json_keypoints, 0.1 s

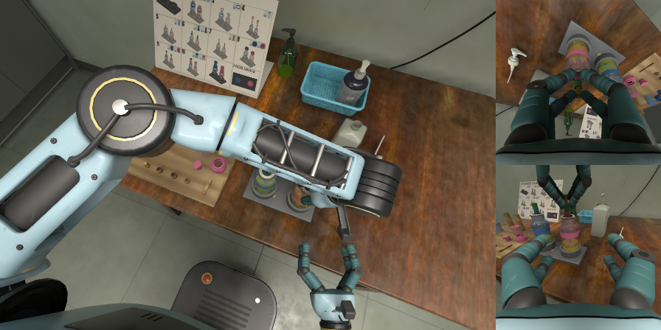R 324 -190 131, 94 33 -7, 33 -94 -1, 81, tips 18 -49 131, 19 49 131, -19 49 131, -19 -49 131. L 431 -124 191, 27 14 -95, -49 87 -1, 5, tips 19 10 132, 19 -11 131, -19 -11 131, -19 11 131. Base. Camera 211 -41 711, 39 14 -91, 36 -93 1
{"right": {"points": [210.9, -229.8, 139.7, 306.9, -142.2, 131.5, 340.6, -237.9, 130.9], "thumb": [18.5, -48.8, 131.0], "index": [18.6, 48.8, 131.4], "middle": [-18.6, 48.8, 131.3], "ring": [-18.6, -49.5, 131.0]}, "left": {"points": [398.6, -140.9, 305.5, 425.4, -112.8, 191.3, 437.5, -134.5, 191.5], "thumb": [18.6, 10.3, 131.5], "index": [18.6, -10.8, 131.2], "middle": [-18.6, -10.6, 131.2], "ring": [-18.6, 10.9, 130.9]}, "base": [0.0, 0.0, 0.000]}

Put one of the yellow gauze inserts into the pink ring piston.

{"right": {"points": [210.9, -230.0, 139.6, 307.0, -142.3, 131.4, 340.7, -238.1, 130.8], "thumb": [18.5, -48.6, 131.3], "index": [18.6, 49.2, 131.3], "middle": [-18.6, 49.3, 131.3]}, "left": {"points": [410.0, -134.1, 306.8, 426.2, -111.8, 189.3, 438.3, -133.5, 189.5], "thumb": [18.6, 10.1, 131.1], "index": [18.6, -10.9, 131.4], "middle": [-18.6, -3.7, 128.7], "ring": [-18.6, 3.8, 128.8]}, "base": [0.0, 0.1, 0.000]}
